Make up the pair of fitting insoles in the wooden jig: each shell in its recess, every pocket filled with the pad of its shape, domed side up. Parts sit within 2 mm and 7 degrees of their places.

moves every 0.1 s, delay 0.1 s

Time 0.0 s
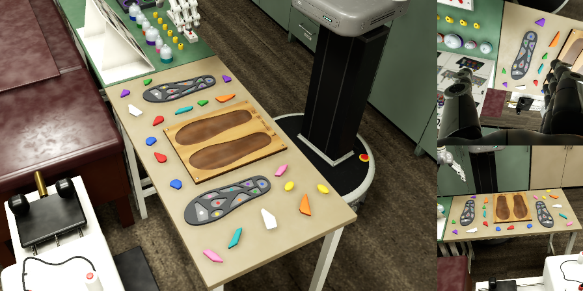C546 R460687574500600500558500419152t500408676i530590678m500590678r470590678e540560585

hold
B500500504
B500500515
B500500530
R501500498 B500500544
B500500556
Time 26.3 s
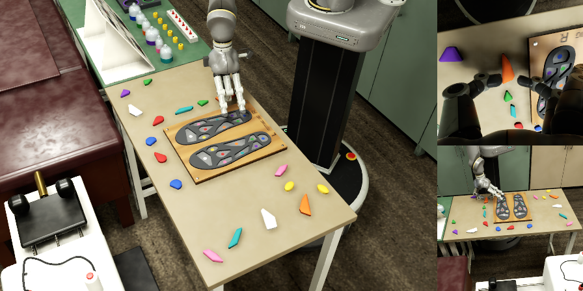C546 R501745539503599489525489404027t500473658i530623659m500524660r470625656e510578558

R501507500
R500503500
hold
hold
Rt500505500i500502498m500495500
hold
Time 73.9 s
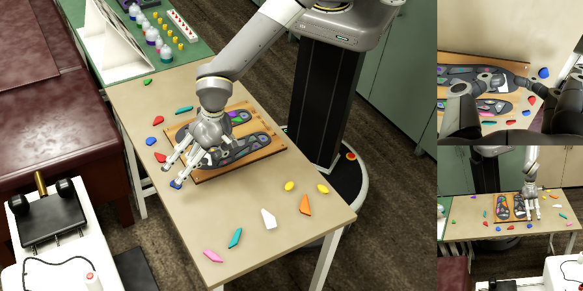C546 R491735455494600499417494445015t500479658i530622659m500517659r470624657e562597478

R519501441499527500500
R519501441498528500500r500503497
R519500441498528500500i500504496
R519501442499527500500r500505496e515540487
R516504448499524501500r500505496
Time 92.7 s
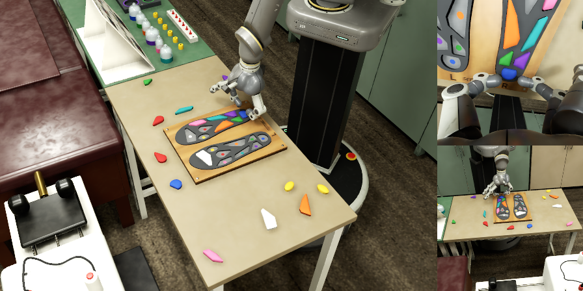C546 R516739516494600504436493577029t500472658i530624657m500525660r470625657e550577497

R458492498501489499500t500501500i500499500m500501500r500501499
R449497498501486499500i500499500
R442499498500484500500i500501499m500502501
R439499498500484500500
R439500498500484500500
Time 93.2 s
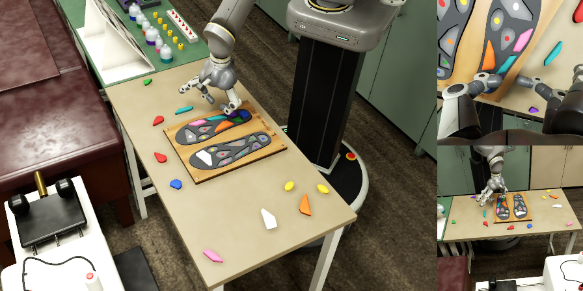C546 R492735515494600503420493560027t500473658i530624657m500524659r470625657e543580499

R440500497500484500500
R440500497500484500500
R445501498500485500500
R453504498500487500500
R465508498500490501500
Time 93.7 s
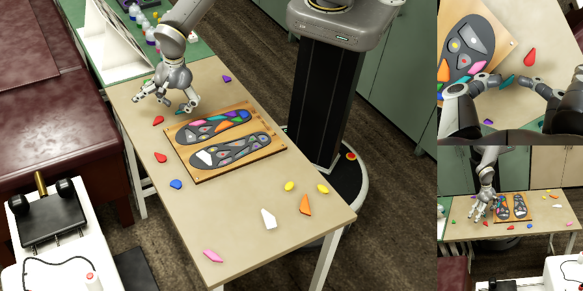C546 R459735513495600502406494533027t500474658i530625657m500524660r470625657e526591500

R476511498500494501500
R487511499499497501500
R495509500
R500506500
R501503499
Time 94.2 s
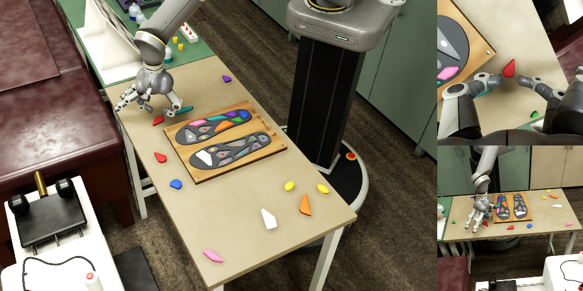C546 R447741513494600502403494522027t500474658i530625657m500524660r470625657e518599502

hold
hold
hold
R501507500
R501514500
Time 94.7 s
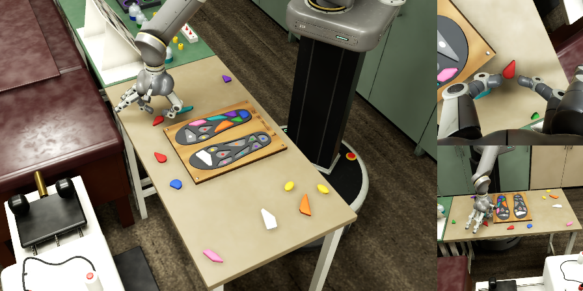C546 R448742512494600501403494522027t500474658i530625657m500524660r470625657e518599502

R500514500
R500511500
R500507500
R500504500
hold
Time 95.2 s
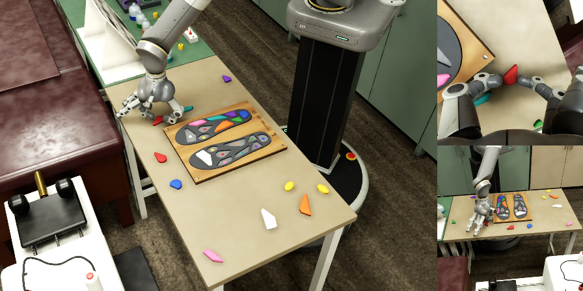C546 R448748512494600501403494522027t500474658i530625657m500524660r470625657e515603502

hold
Rt500504500m500496500
Rt500505500m500495500
Rm500495500
Rt500504500m500495500
Rt500499500i500499501m500498499r500499501
Rt500500499i500495504m500497498r500495504
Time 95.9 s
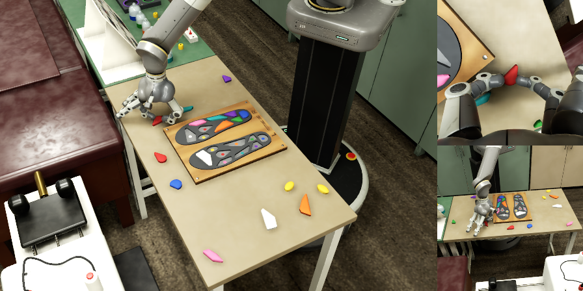C546 R448748512494600501403494522021t500477658i530625657m500521661r470625657e515604502

Ri500493505r500493506
Rt500502499i500493506m500497499r500493506
Ri500494505r500493505
Rr500495504
Ri500496503r500496503
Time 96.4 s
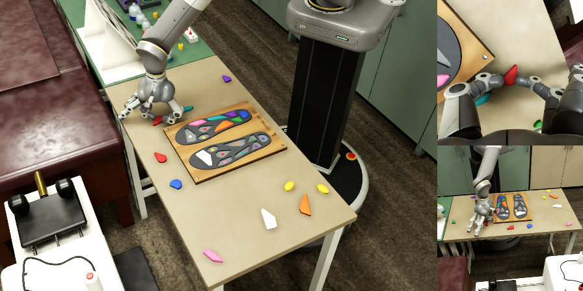C546 R448748512494600501403494522020t500476658i530618662m500520660r470618662e515604502

R500499500i500497502m500496498r500498502
R500492500i500496502r500496503
R501484500501499500500t500503499i500495503r500496503
R505480496501493500500i500495503r500497502
R510480491500485500500i500495503r500497501e513482501
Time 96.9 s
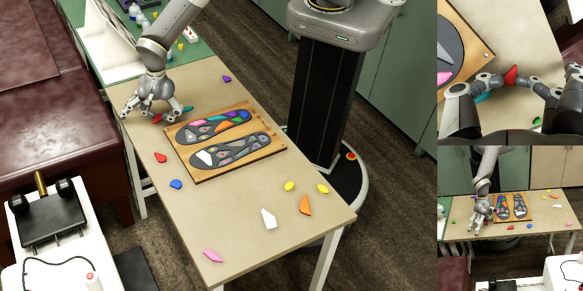C546 R448745513494600502403494522020t500477658i530611667m500520660r470612667e517601502

R516483487501477499500r500498501e514479503
R521486484501470499500i500497502r500497502e513477506
R525489481501464500500r500497502
R528493479502461500500
R529497478502460500500
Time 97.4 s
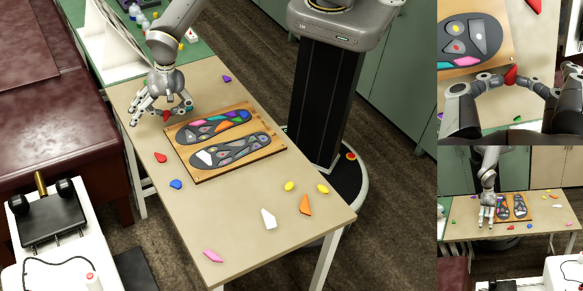C546 R456736506493600500402494481019t500477658i530606670m500520660r470608669e524589505

R529500478501459500500
R528500479501459500500
R528499479501460500500
R528500478501460500500
R528500478500459501500
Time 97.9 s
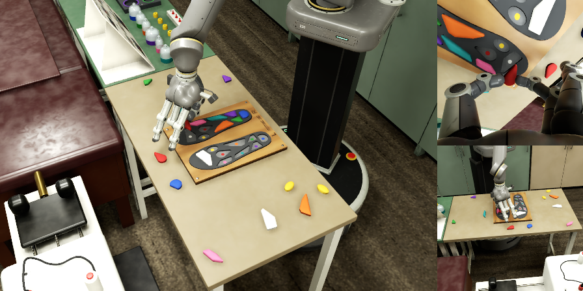C546 R473735493493600497451494413019t500477658i530605671m500520660r470606671e527582509

R528500479500460501500
R528500479500460501500
R529501478500459500500
R527500478499460500500
R524501482499465500500
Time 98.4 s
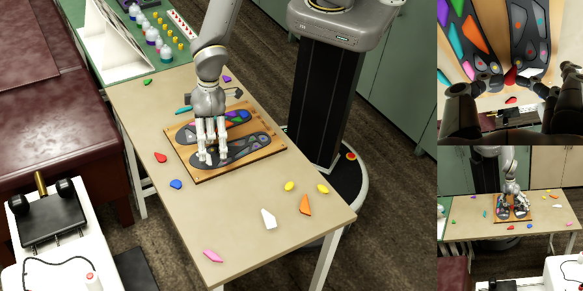C546 R489735481495600493529495404019t500477658i530605671m500520660r470606671e528578513

R521503485499471501500
R515507488499479501500
R510510492500487500500
R504512496500494499500
R501511499
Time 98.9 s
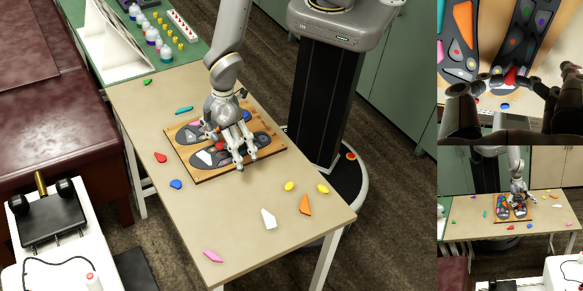C546 R499737474498600491570495429019t500477658i530605671m500520660r470606671e527580512

R500507501499500500500
R500505501
R500503500
hold
hold
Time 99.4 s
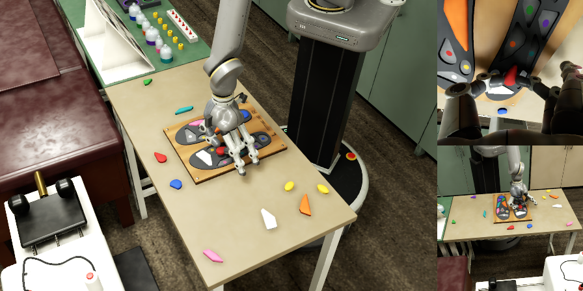C546 R500742473499600490572494431019t500477658i530605671m500520660r470606671e524583511

hold
hold
R500503500503501501500
R500506500505502501500e513505480
R501505499
hold
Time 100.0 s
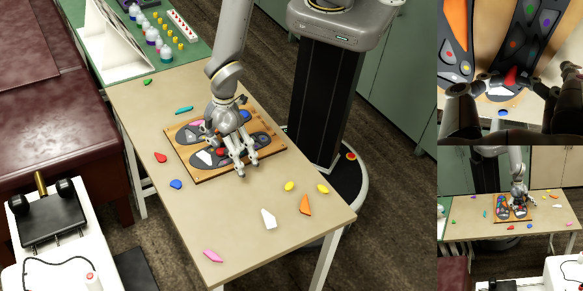C546 R500743473498600494571497430019t500477658i530605671m500520660r470606671e527584507

R500501502
R501502501501500500500
R501503500504500497500
R499502499506500494500t500502499m500497499
Rt500501500m500499500
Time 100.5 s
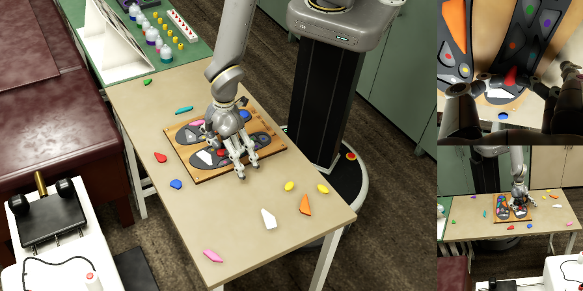C546 R500745473500600497571498430019t500477658i530605671m500520660r470606671e527585505

R500500500502500499500t500499500m500501500
Rt500497500m500502500
Rt500496500m500504500
Ri500505497m500504500r500505497
Ri500512492r500512492
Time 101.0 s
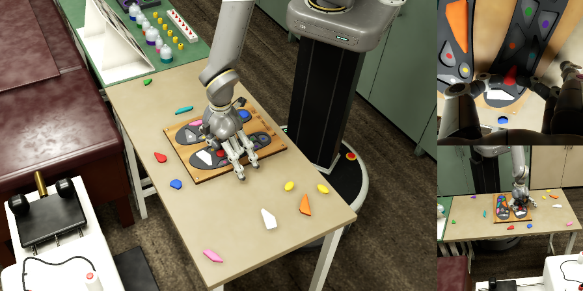C546 R500745473503600501571499430023t500475658i530605671m500521660r470606671e527587504

Ri500514490r500514490
Ri500513490r500512490
Ri500509493r500508493
Rr500505496
Ri500503498r500504497
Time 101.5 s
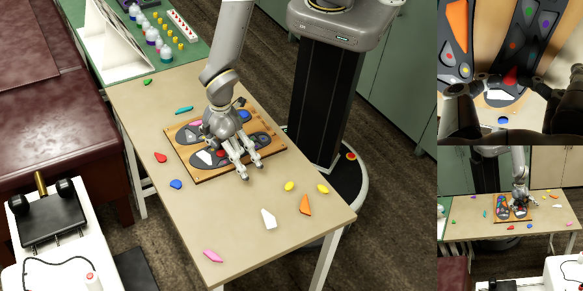C546 R500745473503600501571499430027t500473658i530620661m500524660r470620661e527587504

Ri500501499
R500499500t500504500m500496500
R500492500t500503499i500499501m500495498r500499501
R500485498500501500500t500503500i500502498m500497500r500500499
R500481489499505500500t500503499i500502498m500495498r500498502
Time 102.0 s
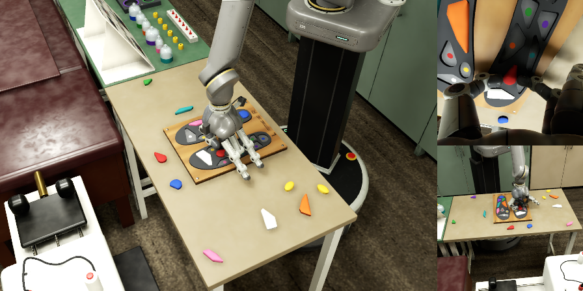C546 R500744473503600501571499430025t500474658i530622659m500523660r470625657e528586504

R499481478499509499500t500507497i500498502m500489495r500493506
R497486464499515499500t500500499i500502498m500498500r500501500
R496493453499520499500t500500501i500504496m500503502
R497498444499523500500i500504496
R497500439498525500500i500502498
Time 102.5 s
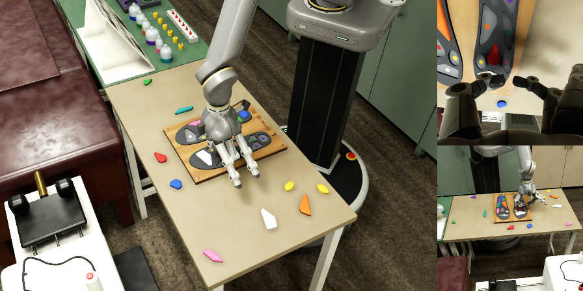C546 R499735458504600499553497415014t500478657i530623659m500516658r470623659e533585501

R497500437497526500500e517524469
R496500438497526501500m500501500e518527469
R497501437498526501500e517530471
R496501438498526501500e516534472
R496500439497526501500
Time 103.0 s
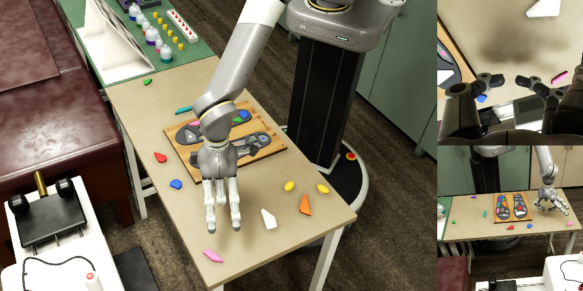C546 R497735427502600494511494401019t500477658i530625657m500520660r470624657e542599484

R496500440497525502500
R496503446497522502500
R497507454497519502500
R497510466498514502500
R498512477498509501500
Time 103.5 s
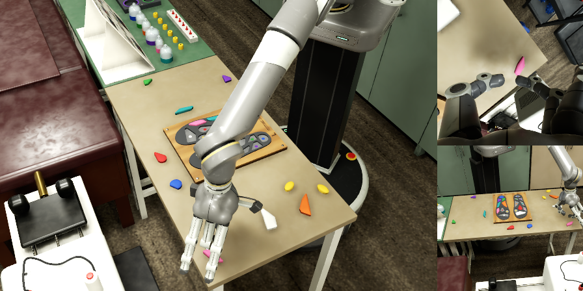C546 R496737393497600491462491408019t500477658i530625657m500520660r470624657e548623472

R497511489498505501500
R497509497
R499506500
hold
R499501500
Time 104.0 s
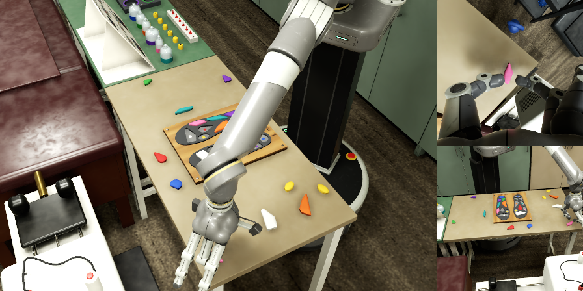C546 R496742386495599490454489412019t500477658i530625657m500520660r470624657e547634470

hold
hold
hold
R500506500500499500500
R499511500
R499513501
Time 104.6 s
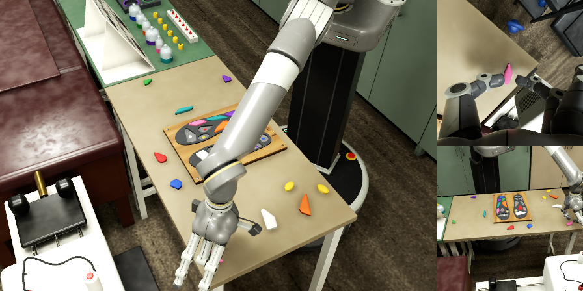C546 R495742386495599490454489412019t500477658i530625657m500520660r470624657e547635470

R499511501
R500507500500500500500
R500503499
hold
R500501501
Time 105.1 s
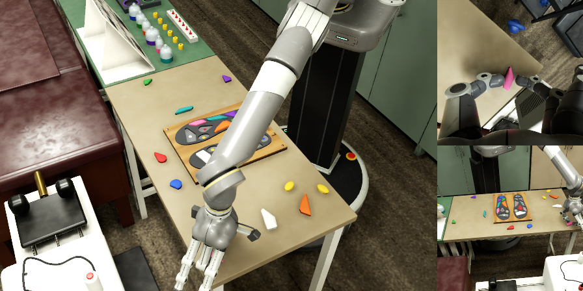C546 R495748386495599490455489412019t500477658i530625657m500520660r470624657e546640470

Rt500505500m500496500
R500500500m500495500
Rt500505500
Rt500504500m500495500
Rt500500499i500499501m500498499r500499501
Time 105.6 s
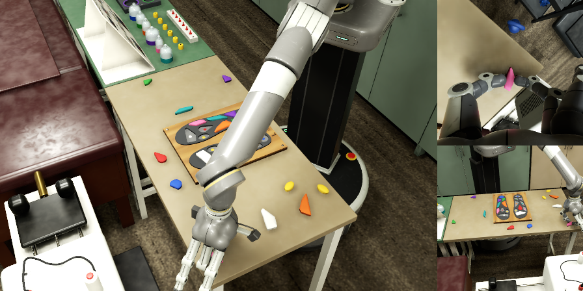C546 R495748386495599490455489412013t500481658i530625657m500517660r470624657e546640470

Ri500495505m500497498r500496503
Ri500493506r500495504
Ri500493506r500495504
Ri500496503m500498499r500493505
Ri500496503
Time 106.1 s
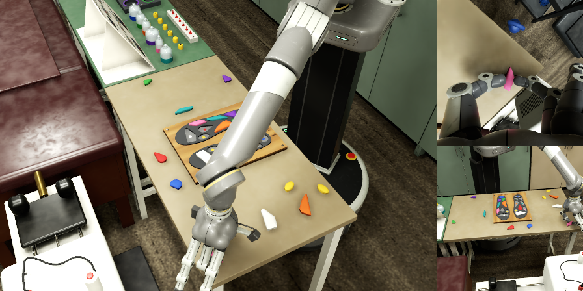C546 R495748386495599490455489412013t500480658i530618663m500516660r470619661e546640470

hold
R500499500t500502499i500496502m500497499r500497502
R500492500t500503499i500496503r500496503
R500484502500501500500i500494504r500495504
R501479510500507500500i500494504m500496498r500494504
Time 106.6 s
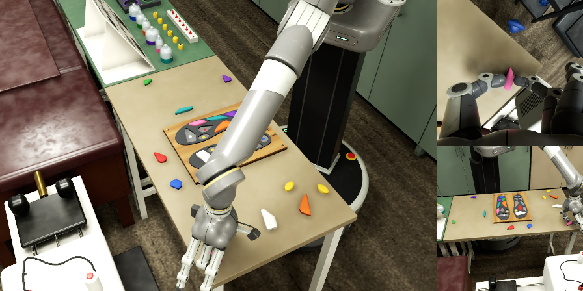C546 R495746386495599490454489412013t500480658i530613666m500517660r470612666e546639470

R502479519500514500500r500495503
R503482530501522501500i500496502r500496502
R503485540502529501500
R504489548502534501500e529464502
R504492554502538501500
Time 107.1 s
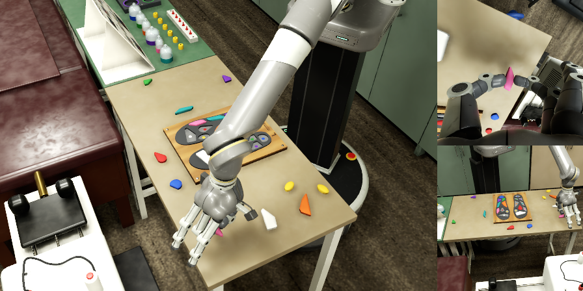C546 R496736402490599494424489436013t500480658i530606670m500517660r470606670e554618471

R505496556502540501500
R504499556502541500500
R503500557503541500500
R503500557503541500500
R504500556502541500500
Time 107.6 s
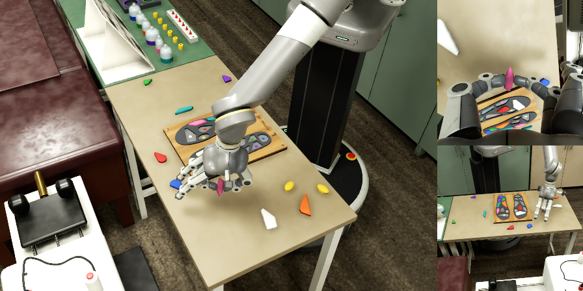C546 R498735433489599504401488507013t500480658i530606670m500517660r470606670e568604473

R503501555502540499500
R502502549502536499500e508500499
R502504542502530499500
R502507531502522499500
R501510521502515499500
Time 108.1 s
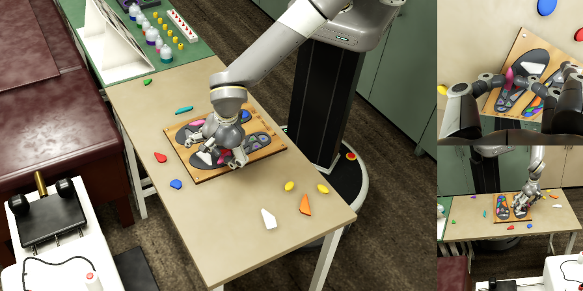C546 R500736460496599512426489567013t500480658i530606670m500517660r470606670e573601474

R500512511501508500500
R500511503501502500500
R500508500
R500505500
R500503500
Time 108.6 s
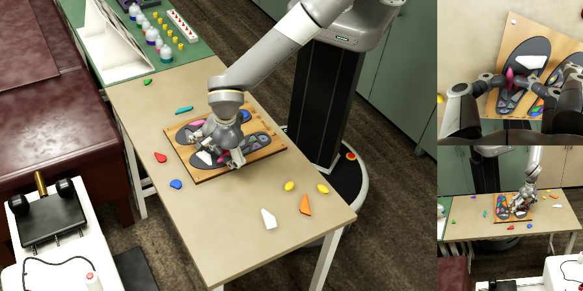C546 R500741464497599514434488574013t500480658i530606670m500517660r470606670e572605472

hold
R500501500
hold
hold
hold
R500503501500501500500
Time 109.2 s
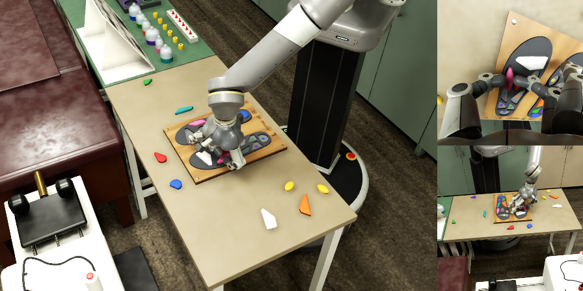C546 R500742464497599514433488574013t500480658i530606670m500517660r470606670e571605472

R500506501500501499500
R500506500
hold
R499501499
R499501499
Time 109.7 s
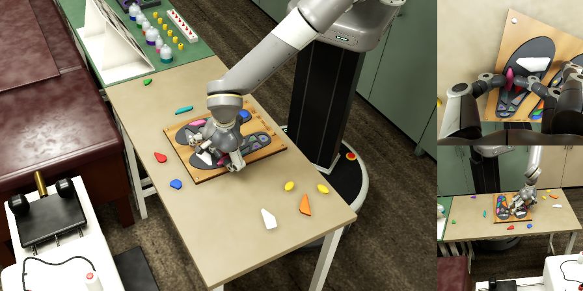C546 R500744464498599514434489574013t500480658i530606670m500517660r470606670e570607472

R500502500497500503500
R501501501495500505500t500502499m500497499
R501499501496500504500t500501500m500499500
Rt500499500m500501500
Rt500497500m500502500
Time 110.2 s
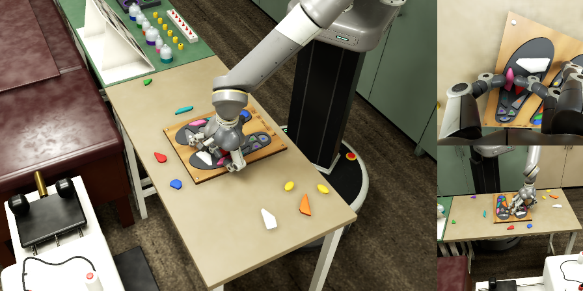C546 R500745464493599509434489575013t500480658i530606670m500517660r470606670e571604473

Rt500496500m500504500
Rt500497500i500507496r500507496
Ri500512492r500512492
Ri500515490r500513491
Ri500512491r500512491
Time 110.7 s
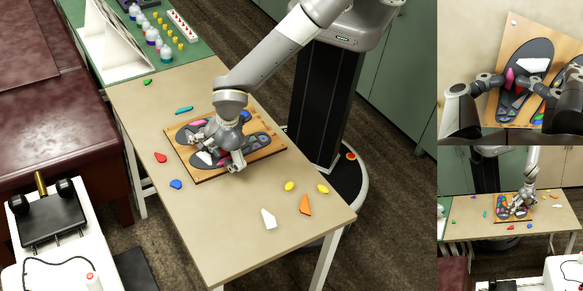C546 R500745464493599509434489575020t500477658i530611667m500520660r470611667e571604473

hold
Ri500503497r500505496
Ri500504497r500503498
hold
R500499500t500496500m500504500
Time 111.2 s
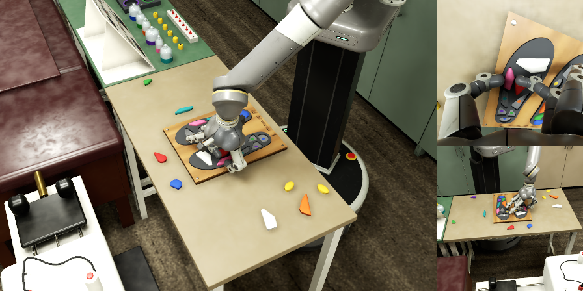C546 R500745464493599509434489575020t500477658i530623659m500521660r470625657e571604473

R500492500i500501499
R501484499r500502498
R506480491500495500500
R512481481500489500500
R519487468500483499500
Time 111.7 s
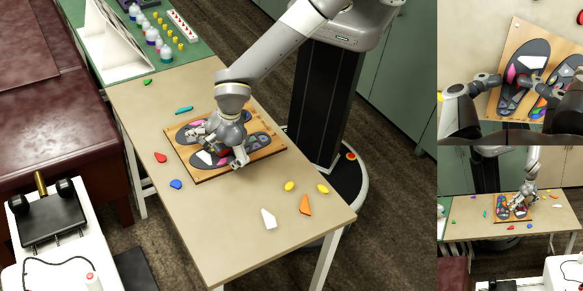C546 R502738461493599508430489571028t500473658i530625657m500524660r470623659e574600474

R524494460500478499500
R529498452499473499500
R532499448499471498500
R533500446499470498500
R533501447499470499500e511509495
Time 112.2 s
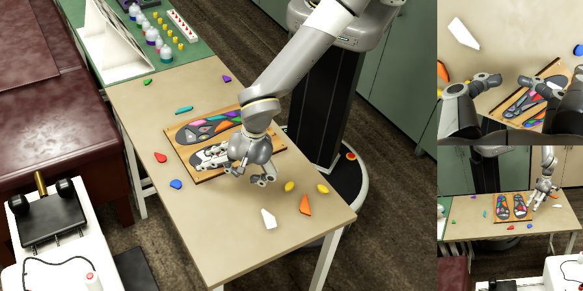C546 R517735436492600504405492531028t500473658i530624657m500524660r470623659e581598475

R529503452499473499500
R525506460499478498500
R517509472499485498500
R510511482499490499500
R505511492499495500500
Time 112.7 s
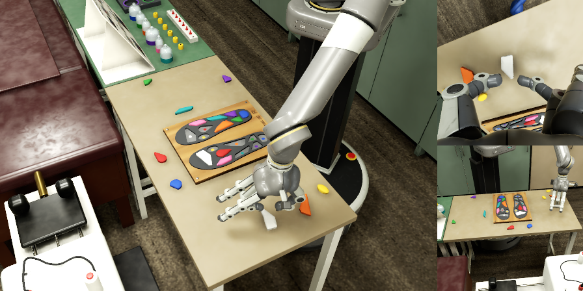C546 R530738416494600500401494491028t500473658i530624657m500524660r470623659e584604472

R502509498
R500505500
R499502500
hold
hold
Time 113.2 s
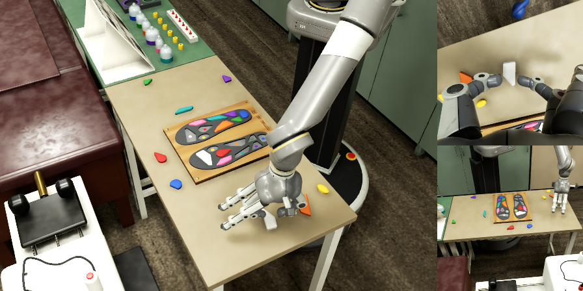C546 R531742413494600499401494486028t500473658i530624657m500524660r470623659e584607471

hold
R499506500
R499513500
R499515500
R500512500
R500507501
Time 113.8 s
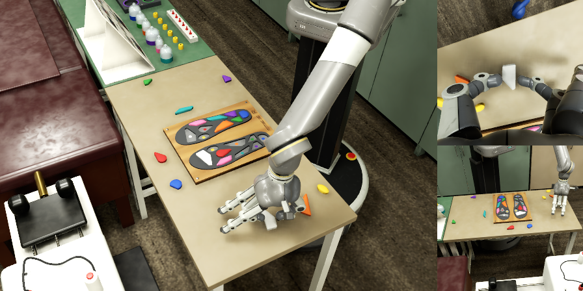C546 R531745413494600499401494487028t500473658i530624657m500524660r470623659e583610469

R500503501
R500501500
hold
hold
Rt500506500m500495500r500502498
Rt500507500
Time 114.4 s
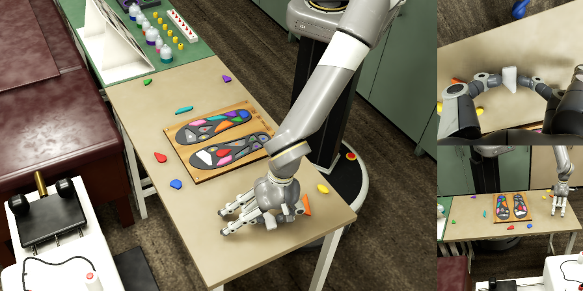C546 R531748413494600499401494487028t500473658i530624657m500524660r470623659e582612469

Rm500494500
Rt500501500m500498500
Rt500500499i500498502m500496498r500501499
Rt500500498i500494505r500499501
Rt500501499m500496498r500498502
